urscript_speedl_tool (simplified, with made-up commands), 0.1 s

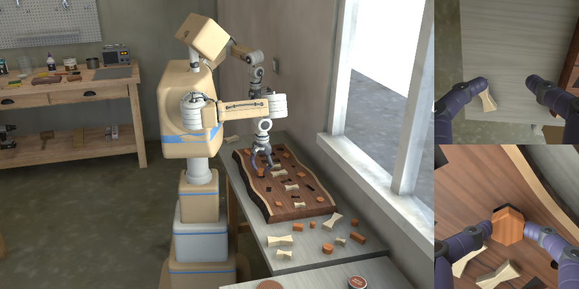R 165 921 1567, -1 100 1, -81 -2 59, 27, tips 0 -21 145, 0 23 146. L 175 830 2005, 0 100 0, 34 0 -94, 40, tips 0 29 146, 0 -28 147. Base. Camera 996, -2 45 89, 100 4 0

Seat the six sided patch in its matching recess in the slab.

right: speedl(in_tool([0.000, 0.000, 0.041, 0.00, 0.00, 0.00]), a=5)
right: rq_move(230)
right: set_thumb([0.000, 0.000, 0.000])
right: set_index([0.000, 0.000, 0.000])
left: speedl(in_tool([0.000, 0.000, 0.000, 0.00, 0.00, 0.00]), a=5)
left: rq_move(174)
left: set_thumb([0.000, 0.000, 0.000])
left: set_index([0.000, 0.000, 0.000])
set_base([0.000, 0.000, 0.00])
